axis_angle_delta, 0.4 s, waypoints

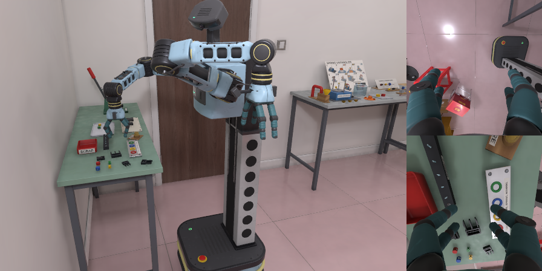R 483 -168 81, 0 -1 -100, -99 16 0, 55, tips 19 -36 131, 19 35 131, -19 36 131, -19 -36 131. L 77 496 296, 0 0 -100, 0 -100 0, 112, tips 19 66 131, 19 -66 131, -19 -66 131, -19 66 131. Base. Camera 485 1253 590, -28 -89 -36, -96 30 0

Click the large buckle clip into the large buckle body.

right position: 1.8 11.0 -2.3; rotation: 0.02 -0.01 1.00 15.0; gripper: 5.6; thumb: 0.0 0.0 0.0; index: 0.0 0.0 0.0; middle: 0.0 0.0 0.0; ring: 0.0 0.0 0.0
left position: 0.0 0.1 0.0; rotation: -1.00 0.01 0.06 0.1
base: 0.0 0.0 0.0
